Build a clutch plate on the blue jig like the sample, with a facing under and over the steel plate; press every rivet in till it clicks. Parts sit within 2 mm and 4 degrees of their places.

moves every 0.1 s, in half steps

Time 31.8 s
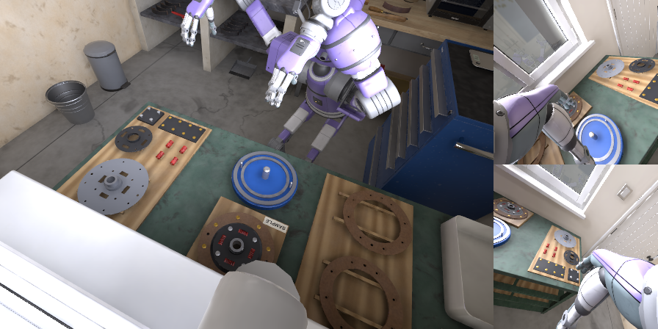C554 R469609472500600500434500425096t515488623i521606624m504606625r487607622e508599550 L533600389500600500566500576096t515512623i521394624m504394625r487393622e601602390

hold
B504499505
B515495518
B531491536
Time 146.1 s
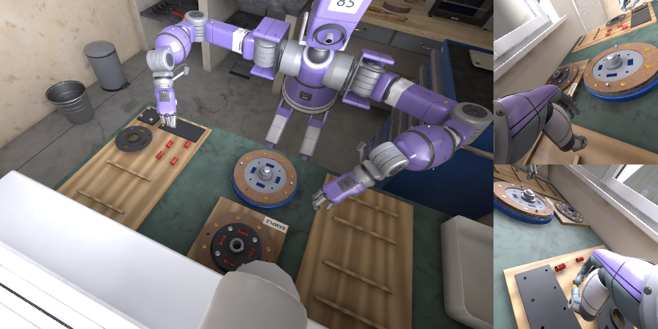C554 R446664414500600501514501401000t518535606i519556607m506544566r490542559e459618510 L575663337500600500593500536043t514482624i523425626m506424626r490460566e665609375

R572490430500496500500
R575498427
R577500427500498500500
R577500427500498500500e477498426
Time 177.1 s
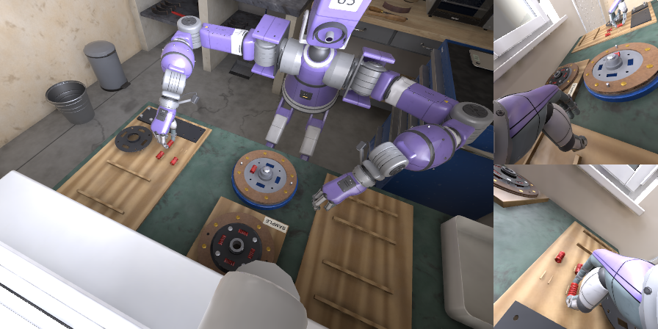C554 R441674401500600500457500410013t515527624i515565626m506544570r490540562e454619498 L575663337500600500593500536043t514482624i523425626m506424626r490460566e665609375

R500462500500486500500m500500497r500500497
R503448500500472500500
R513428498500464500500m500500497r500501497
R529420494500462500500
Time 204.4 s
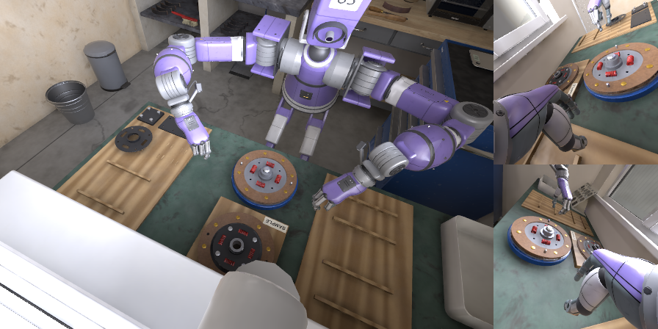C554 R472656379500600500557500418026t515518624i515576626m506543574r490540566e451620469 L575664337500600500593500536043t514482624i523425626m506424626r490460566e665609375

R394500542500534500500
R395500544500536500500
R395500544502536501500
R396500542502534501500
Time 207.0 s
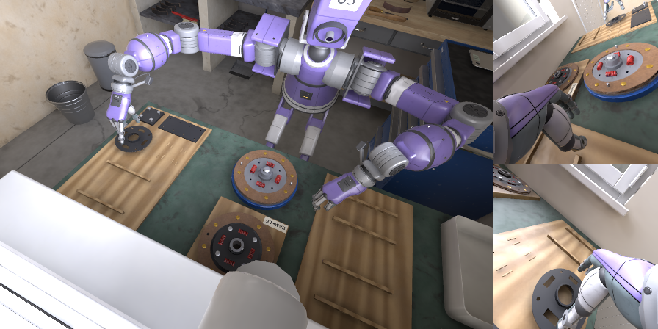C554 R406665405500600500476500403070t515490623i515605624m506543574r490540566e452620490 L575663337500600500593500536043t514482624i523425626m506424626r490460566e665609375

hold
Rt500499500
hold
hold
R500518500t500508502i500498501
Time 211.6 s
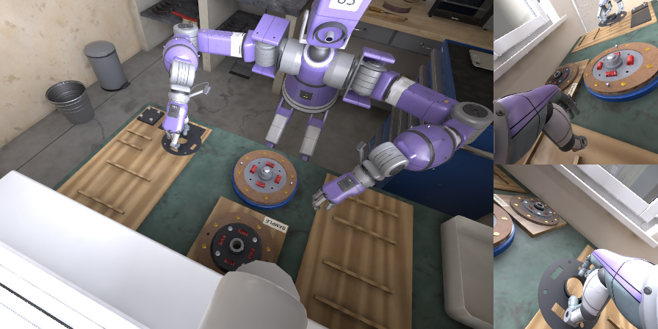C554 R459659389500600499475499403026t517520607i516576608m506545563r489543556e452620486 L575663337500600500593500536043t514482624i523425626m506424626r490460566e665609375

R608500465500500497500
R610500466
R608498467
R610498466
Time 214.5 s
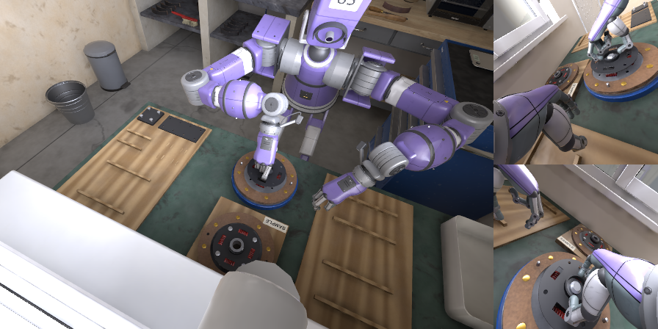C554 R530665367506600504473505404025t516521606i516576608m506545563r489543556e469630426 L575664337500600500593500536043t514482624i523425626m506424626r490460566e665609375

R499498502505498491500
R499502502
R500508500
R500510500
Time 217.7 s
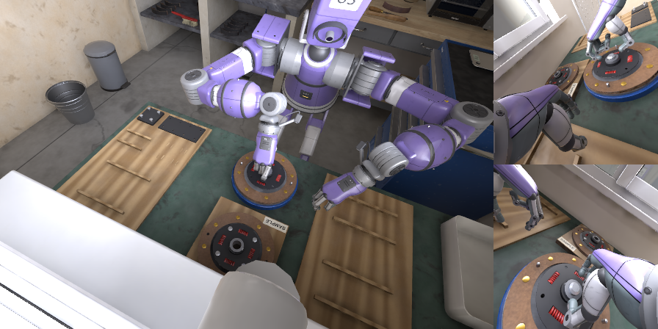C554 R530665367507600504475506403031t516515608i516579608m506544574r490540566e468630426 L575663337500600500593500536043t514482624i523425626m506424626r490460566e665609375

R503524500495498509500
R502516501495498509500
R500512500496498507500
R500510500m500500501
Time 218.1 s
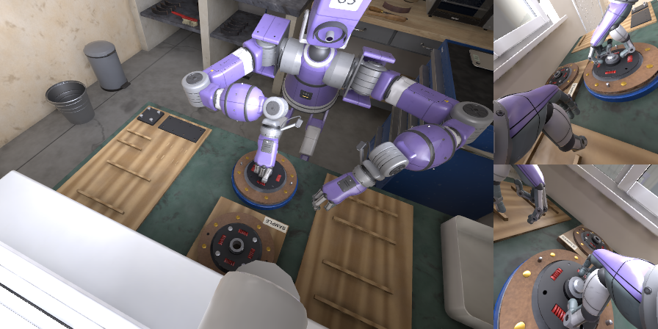C554 R530669367501600501476501403031t516515608i516579608m506544573r490540566e469632426 L575663337500600500593500536043t514482624i523425626m506424626r490460566e665609375

R502508501499500502500
hold
Rm500500503
hold
Rt500503499i500496500
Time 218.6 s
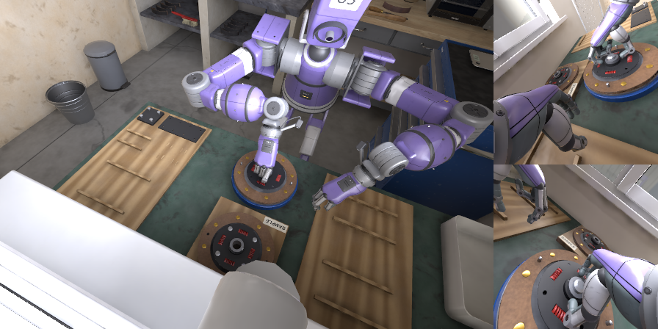C554 R530669367500600499476499403031t516515607i516579608m506544572r490540566e469632426 L575663337500600500593500536043t514482624i523425626m506424626r490460566e665609375

Rt501504499i501495500m500500502
Rt500504499
Rt500500499i501495500
Rt500499500i501495500
Rt500502500i500498499
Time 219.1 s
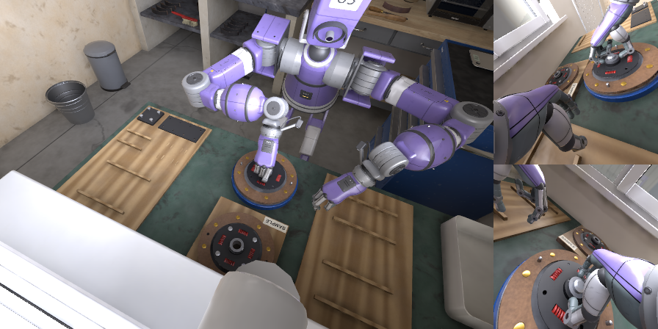C554 R530669367500600499476499403027t516517606i517573608m506544572r490540566e469632426 L575663337500600500593500536043t514482624i523425626m506424626r490460566e665609375

Rt500505499i500497498m500500499r500500498
Rm500500498r500500497
R502508501m500500497r500500497
R500508500502502501500r500500497
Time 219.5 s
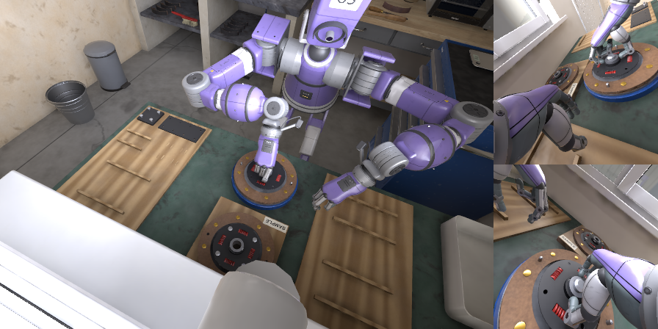C554 R530669367500600500476500403026t516519606i516575607m506544570r490540563e469632426 L575663338500600500593500536043t514482624i523425626m506424626r490460566e665609375

R500506500502504501500m500500498r500501498
hold
Rt501505500i501494499m500500498r500501498
hold
Rt501506499i501492498m500500497r500501497
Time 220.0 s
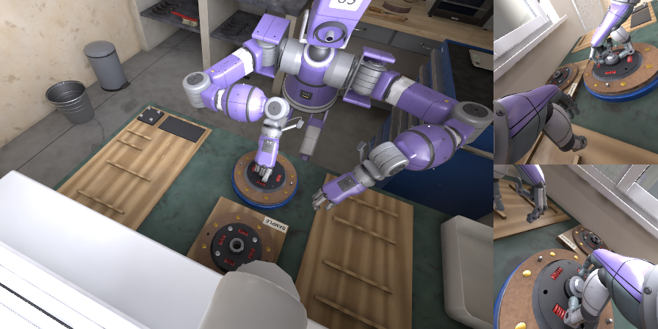C554 R530669367500600500474500403026t516519606i517575607m506544567r490542560e470632425 L575663337500600500593500536043t514482624i523425626m506424626r490460566e665609375

hold
hold
Rt501508499i501491498m500501498r500500498
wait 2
R500500500500500500500
hold
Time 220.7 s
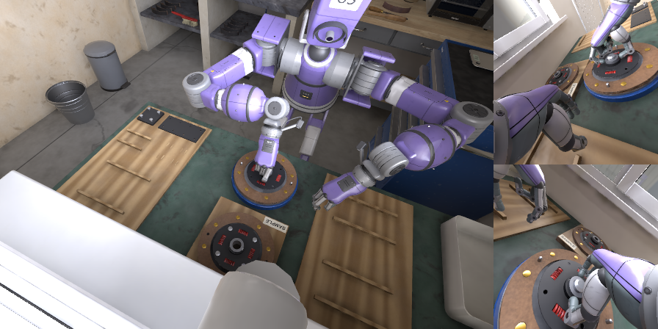C554 R530669367500600500475500403026t516519607i516574608m506545564r490542556e470632425 L575663337500600500593500536043t514482624i523425626m506424626r490460566e665609375

hold
R500502500
R500500500
hold
hold
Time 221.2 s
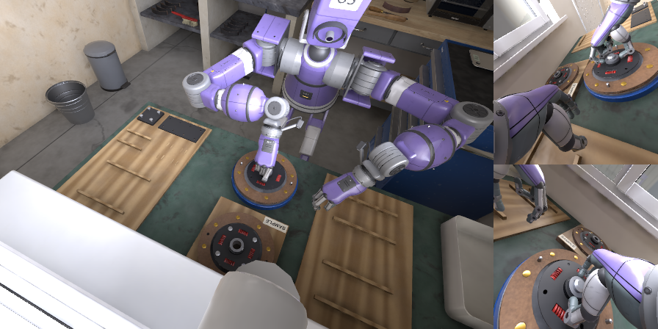C554 R530669367500600500474500403026t516519607i516574608m506545564r490542556e469632425 L575663337500600500593500536043t514482624i523425626m506424626r490460566e665609375

hold
Rt500506499i501494498m500500499r500501499
Rt500502499i500498499r500501500
Rt500499500i500501500m500500501r500499500
Rt499498500m500500501r500499501
Rt499497501i500502500
Rt500497502i500503500
Rt500498501i499504501m500500501r500500501
Rm500499505r500499505
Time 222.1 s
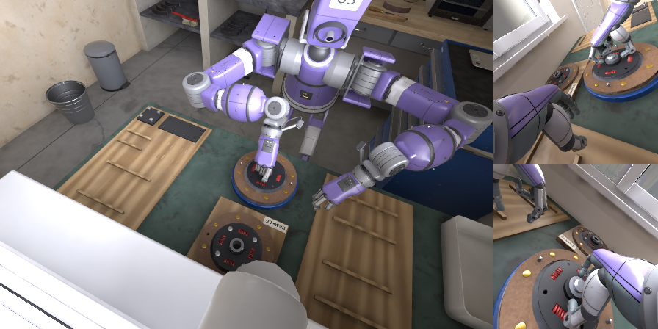C554 R530669367500600500474500403032t516515608i516578608m506545564r490542557e469632425 L575663337500600500593500536043t514482624i523425626m506424626r490460566e665609375

R500498500i500501500m500498507r500498506
R500492500m500499507r500499506
R500482500m500500505r500500504
R500472500r500500503
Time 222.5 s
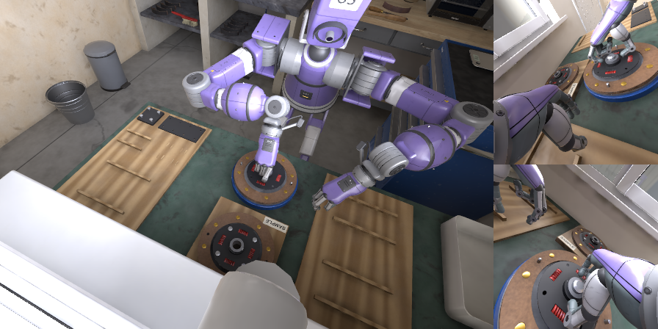C554 R530667367500600500474500403032t516515608i516579608m506543572r490540564e470631425 L575663337500600500593500536043t514482624i523425626m506424626r490460566e665609375

R500468500m500500502
R500470500
R500478500
hold
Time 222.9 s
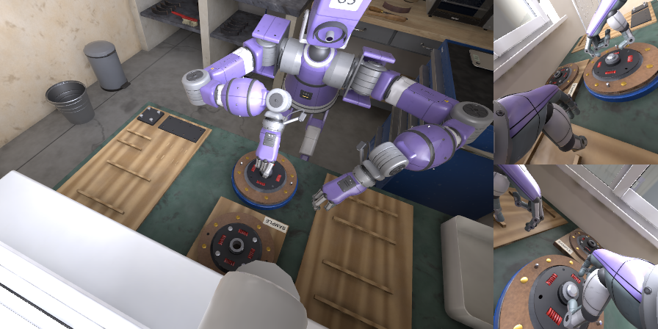C554 R530661367500600500474500403032t516515608i516579608m506543574r490540566e470628424 L575663337500600500593500536043t514482624i523425626m506424626r490460566e665609375

R500496500
hold
hold
R492486506t501505498i501495499
R480474514t501511498i501489499
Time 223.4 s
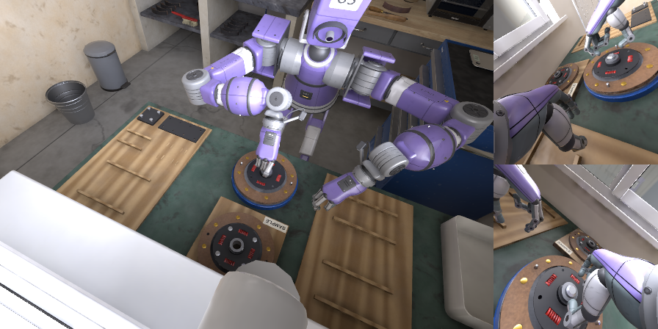C554 R530660367500600500474500403030t516516608i516577608m506543574r490540566e469628424 L575664337500600500593500536043t514482624i523425626m506424626r490460566e665609375

R455474530500498500500t501511499i501489500
R435486544501496498500i500498500e448492574
R414498558501494498500t500500499i500500499m500500499r500500499e436492606
R408502563500494500500t500494500i501497500m499500500r500500501e439494624
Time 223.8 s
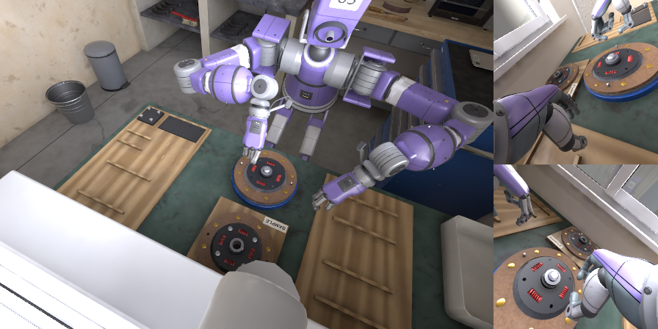C554 R517656376500600500477500403016t517526606i517570607m506543574r490540566e460626439 L575664337500600500593500536043t514482624i523425626m506424626r490460566e665609375

R405506566500494500500t501500500r500500501e449494637
R405504566500494500500i500496500e461488644
R408506566500494500500t500504500i500498500
R405504566500494500500t500504500m501500500
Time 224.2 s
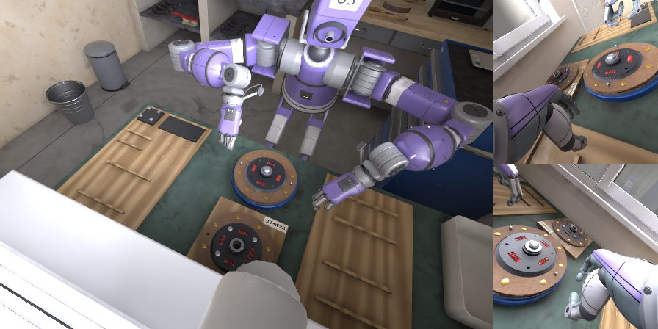C554 R498657389500600499481499402014t517526607i518565608m506543574r490540567e451624468 L575664337500600500593500536043t514482624i523425626m506424626r490460566e665609375

R405504566503494500500t499501499i500498499r500500499
R404504564503496500500t500504498i501494498m500500498r500500497
R404504564500496500500t500501500i499500500m500500501r500500499
R405506566500494500500t500502500i500499500m500501500
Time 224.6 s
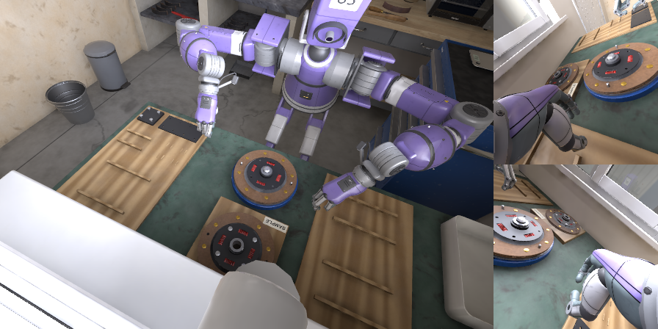C554 R478658403500600500485500401008t517529605i518562607m506543573r490540565e454617497 L575664337500600500593500536043t514482624i523425626m506424626r490460566e665609375

R406504564500494500500t500500501i499503501m500500501r500500502
R406504564500494500500r500500501e541472581
R405504566500494500500e538482566
R405504566500494500500
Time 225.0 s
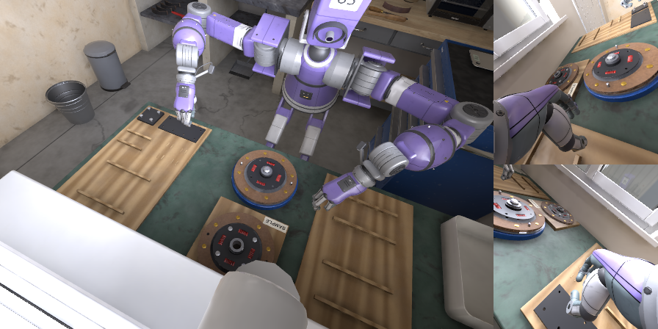C554 R459659416501600500489500401010t517530606i518565608m506543574r490540566e462611515 L575663337500600500593500536043t514482624i523425626m506424626r490460566e665609375

R404506564502494501500
R404506564502494501500
R405506566502492501500
R409508564499492502500e508512512
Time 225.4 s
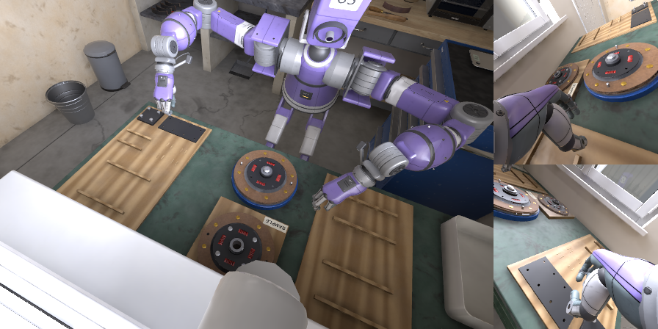C554 R439660430501600500494500400010t517530606i517565608m506543574r490540566e467609521 L575664337500600500593500536043t514482624i523425626m506424626r490460566e665609375

R412522561499494502500
R419538556502494501500
R446552538502494501500
R474554517502494501500
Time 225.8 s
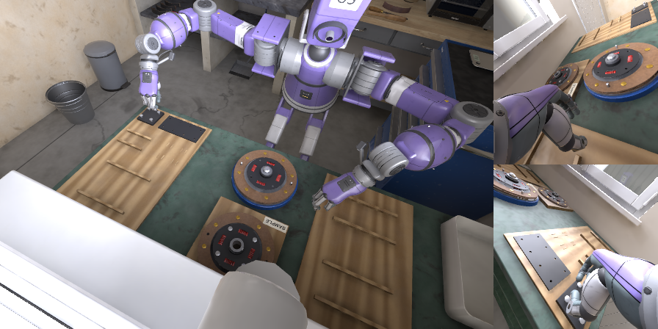C554 R423667441501600499498499400010t517530606i517565608m506543574r490540566e467612521 L575663337500600500593500536043t514482624i523425626m506424626r490460566e665609375

R493544505
R498532499
R501518498
hold
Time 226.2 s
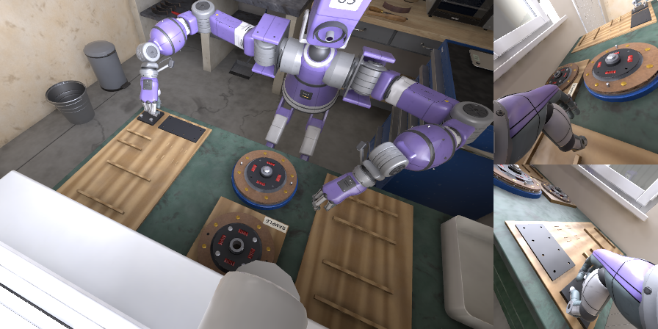C554 R422674441500600500500500400010t517530606i517565608m506543574r490540566e466613520 L575664337500600500593500536043t514482624i523425626m506424626r490460566e665609375

hold
hold
R500506503
R499512504500498500500
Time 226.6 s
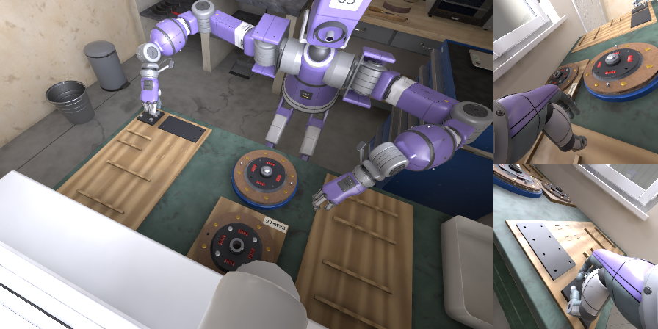C554 R422675441500600500500500400010t517530606i517565608m506543574r490540566e466613520 L575663337500600500593500536043t514482624i523425626m506424626r490460566e665609375

R500512503
R500508500
hold
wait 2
Rt500505500i500495500
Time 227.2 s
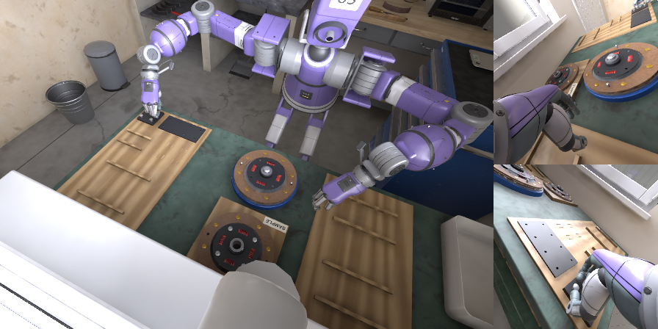C554 R422677442500600500500500400010t517530606i517565608m506543574r490540566e466613520 L575663337500600500593500536043t514482624i523425626m506424626r490460566e665609375

hold
Ri500495500
Ri501495500
Ri500495500
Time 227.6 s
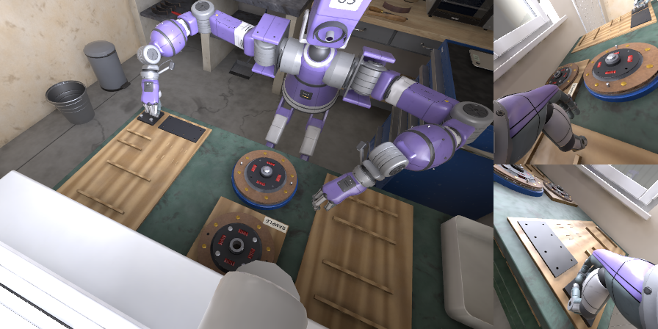C554 R422677442500600500501500400002t517534606i518559608m506543574r490540566e466613520 L575663337500600500593500536043t514482624i523425626m506424626r490460566e665609375

Rt500498500i500499500
R500502500t501500498i501499498m500500499r500500499
Rt501502498i501498498m500500497r500500497
R500496500
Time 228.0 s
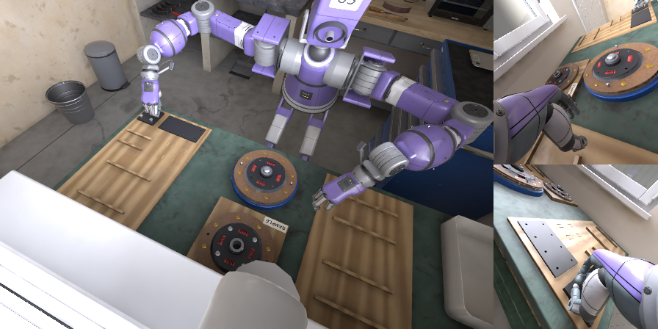C554 R422677442500600500500500400002t518534605i519557607m506543573r490540565e466613520 L575663337500600500593500536043t514482624i523425626m506424626r490460566e665609375

R500488500t500503499i500497499m500500497r500500497
R500478500i500496499m500500497r500500497
R500468500m500500497
R503452500t500503499r500501498
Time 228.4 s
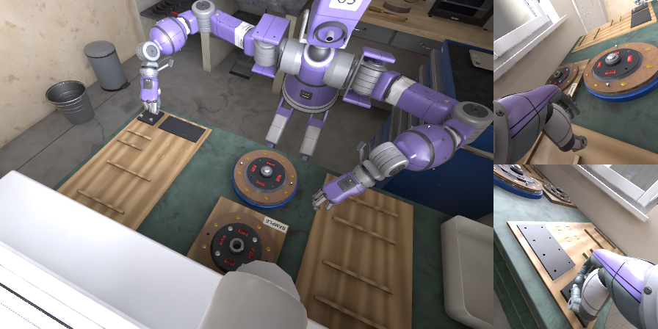C554 R422673442500600500500500400001t518534606i518557608m506543569r490540561e466613521 L575663337500600500593500536043t514482624i523425626m506424626r490460566e665609375

R505436497i501496498m500501498
R524432484500502500500r500501499
R552438468500506500500
R575454454501508498500e508494509
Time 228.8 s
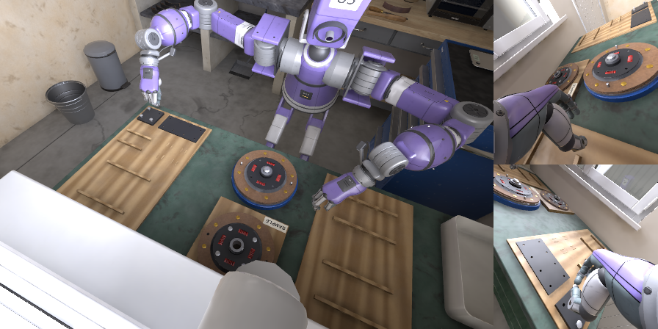C554 R427659438500600500499500400001t518534606i519557608m506544567r490542560e468610522 L575663337500600500593500536043t514482624i523425626m506424626r490460566e665609375

R585478449501510498500
R591494444500510500500
R591500444500508500500
R595500443498508499500
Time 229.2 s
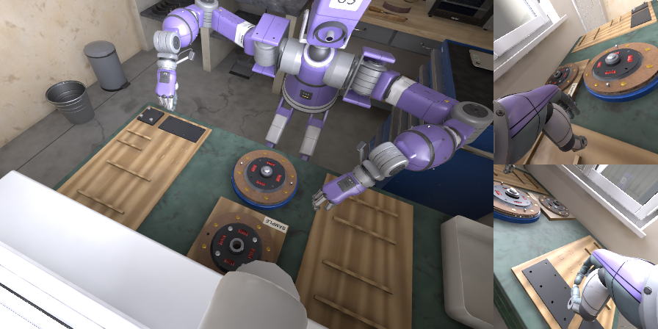C554 R445657428499600501492501400001t518534606i519557608m506544567r490542560e468609522 L575663337500600500593500536043t514482624i523425626m506424626r490460566e665609375

R595500443500510497500e478506470
R594500444500510497500e472512459
R591498444498510499500e467518447
R593500443500510500500
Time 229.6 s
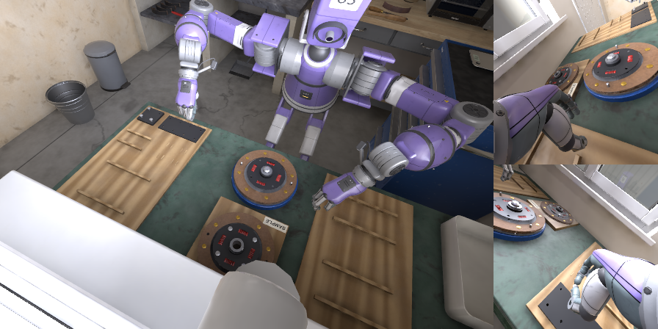C554 R465656416500600501486501401001t518534606i519557608m506544567r490542560e462611514 L575663337500600500593500536043t514482624i523425626m506424626r490460566e665609375

R593500443501510498500
R590500440500510497500
R585500436498510499500
R585500434500510500500e468540360
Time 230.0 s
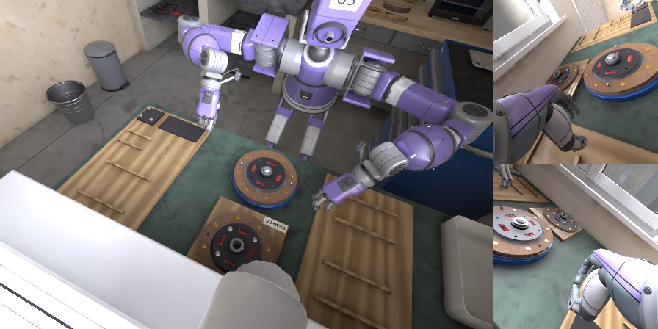C554 R483657404501600501479501402001t518534606i519557608m506544567r490542560e453619493 L575663337500600500593500536043t514482624i523425626m506424626r490460566e665609375

R584498435501508498500e483536352
R590498440500508500500e497534349
R596502448500510500500e513530346
R596500454500510500500e530520351
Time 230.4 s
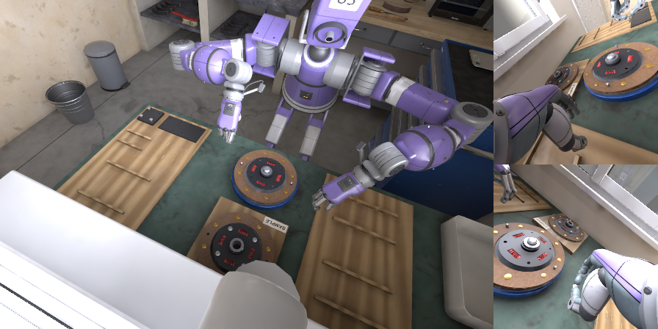C554 R502656392501600501472501404001t518534606i519557608m506544567r490542560e452625463 L575664337500600500593500536043t514482624i523425626m506424626r490460566e665609375

R599500454501510498500e546514351
R589506459500508500500e550510373
R576516462500508500500e549506399
R555522471500506500500e538496432
